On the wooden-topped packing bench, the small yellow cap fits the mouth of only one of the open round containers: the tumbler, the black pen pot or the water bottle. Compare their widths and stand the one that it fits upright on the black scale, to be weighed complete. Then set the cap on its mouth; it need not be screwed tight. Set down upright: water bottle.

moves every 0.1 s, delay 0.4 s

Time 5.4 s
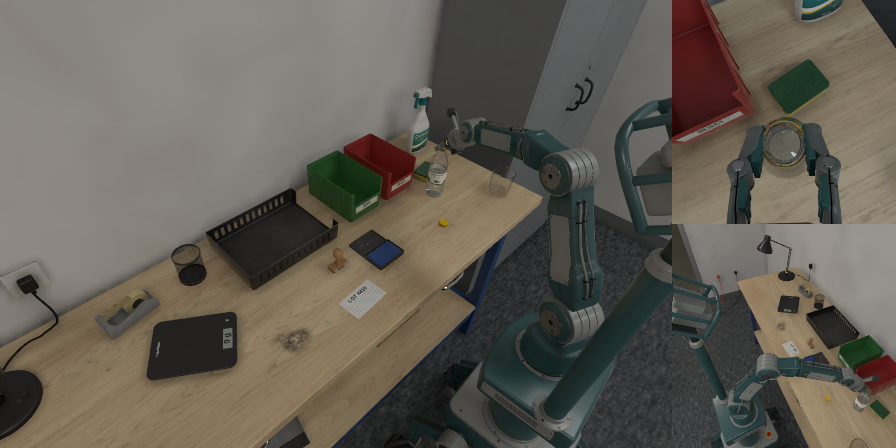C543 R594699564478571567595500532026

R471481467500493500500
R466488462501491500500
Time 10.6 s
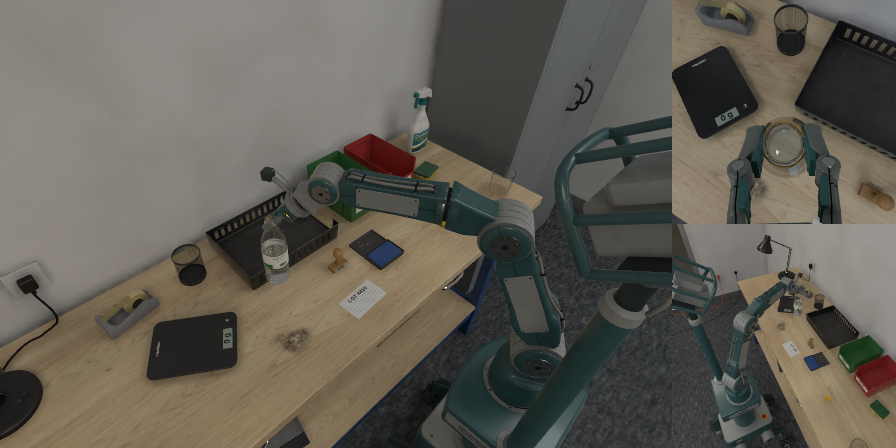C543 R460668435433571522532500595026

B510564495
B509560495
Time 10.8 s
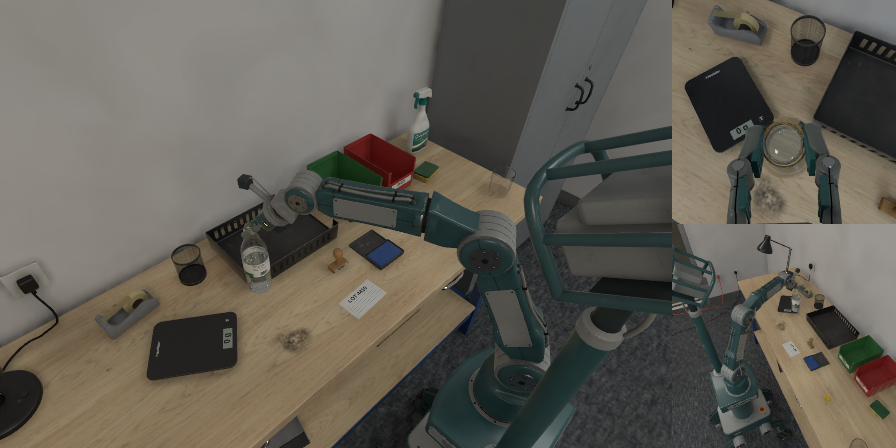C543 R448668427433571523532500595026

B508556496
B507550496
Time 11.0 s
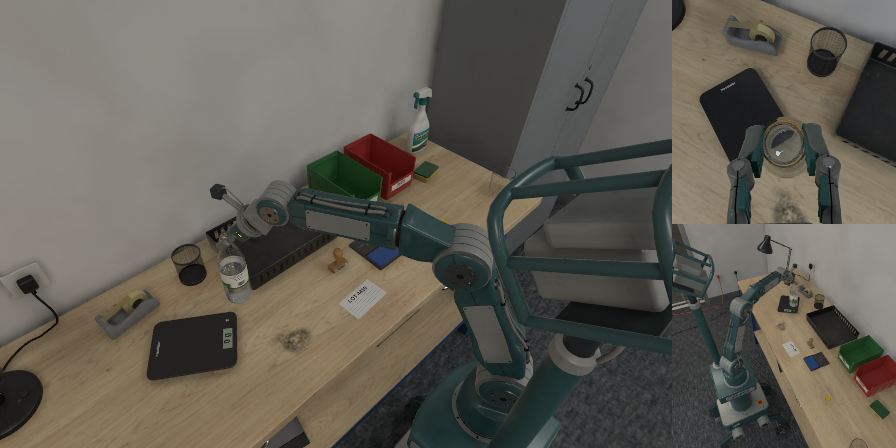C543 R436668419433571523533500594026

B507543496
B506535497
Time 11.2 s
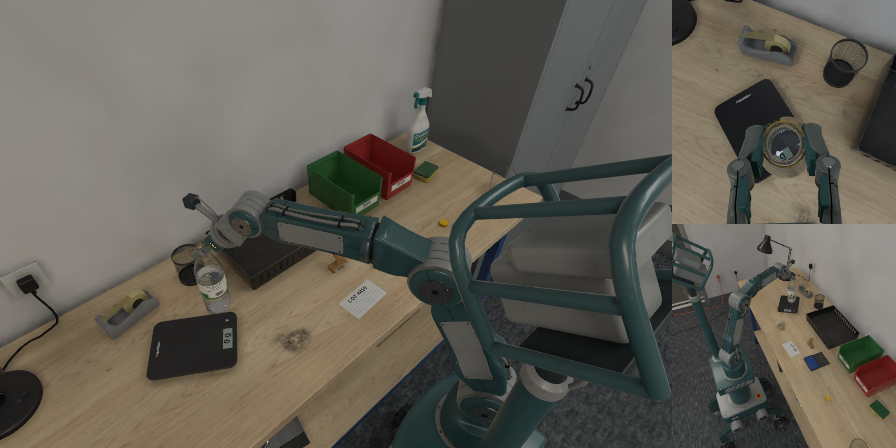C543 R425668412434571524534500594026

B504526498
B502518499
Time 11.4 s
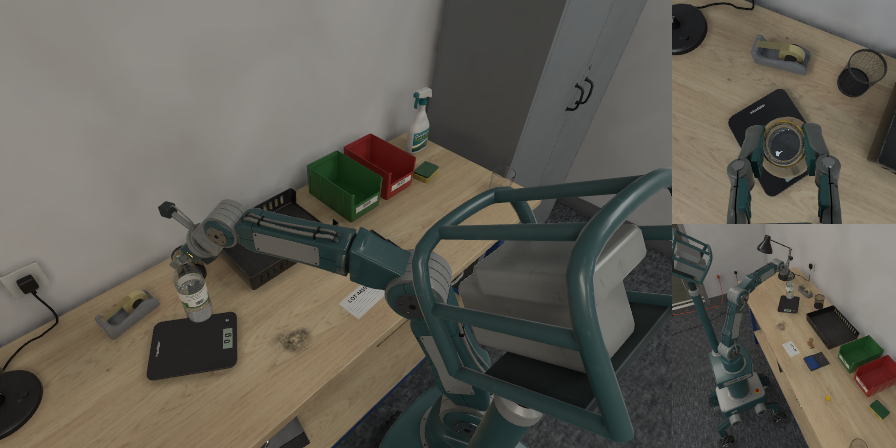C543 R415668406434571524535500594026

B501509500
hold
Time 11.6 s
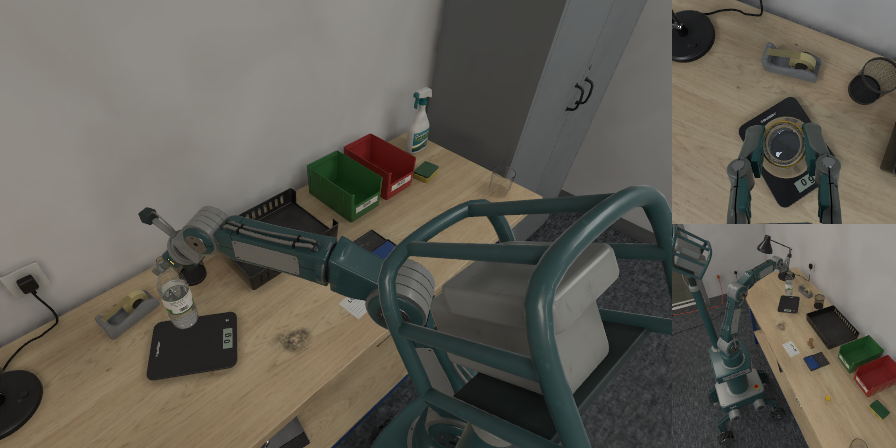C543 R408668402434571525535500594026

hold
R503504501
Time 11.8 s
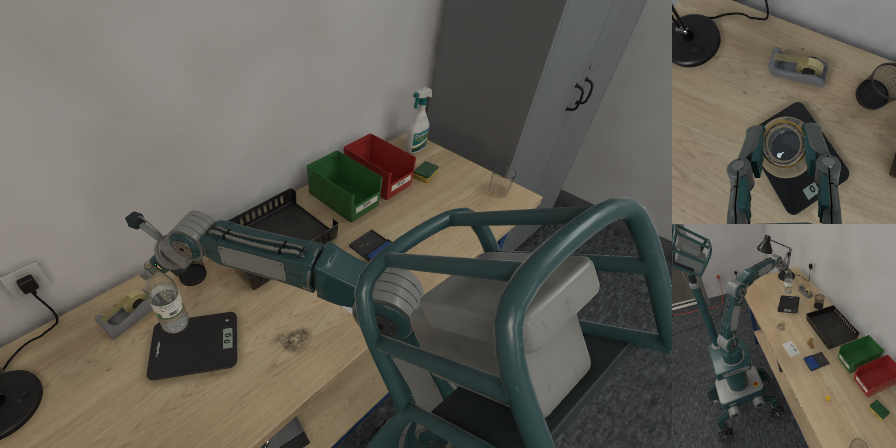C543 R404668400434571525535500594026

R502512500
R503521501500501500500
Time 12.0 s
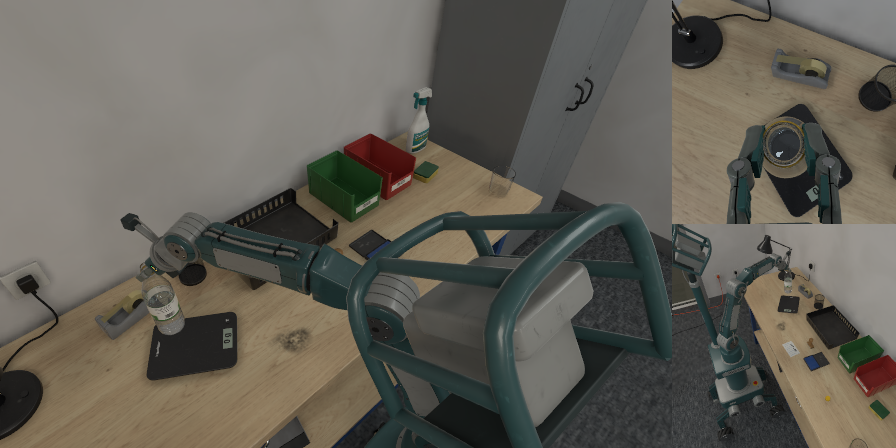C543 R403668399434571525535500594026

R504527502500502500500
R505532504
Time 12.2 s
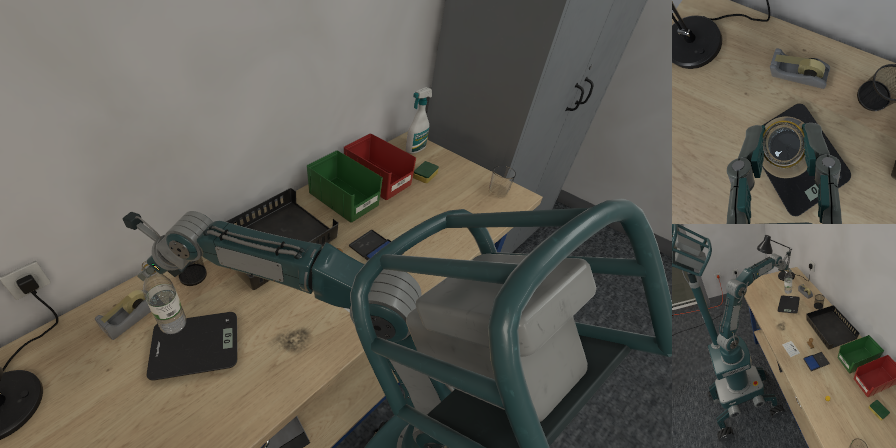C543 R404668400434571525535500594026

R506533505500501500500
R506528504500501500500
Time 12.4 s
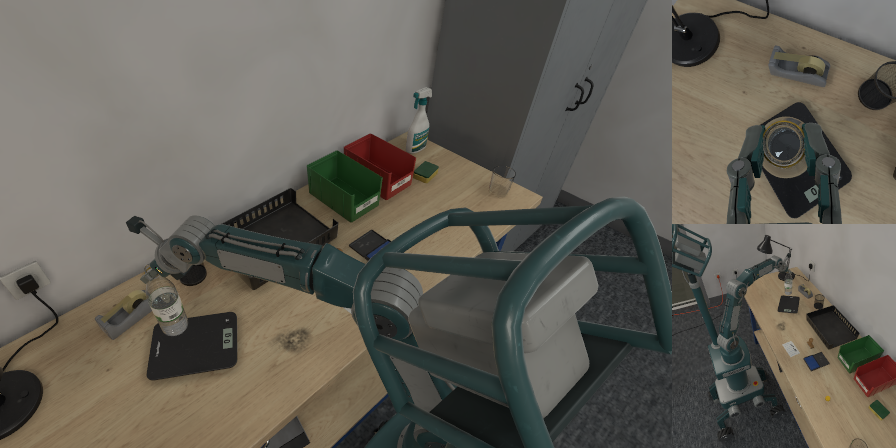C543 R404672400434571525535500593026

R505521503500501500500
R504514502
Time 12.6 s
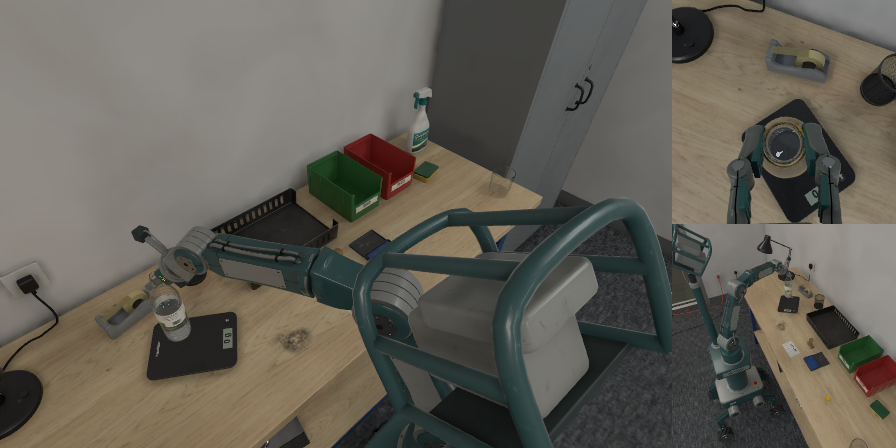C543 R404679400434571526537500593026

R503509501
R503506500
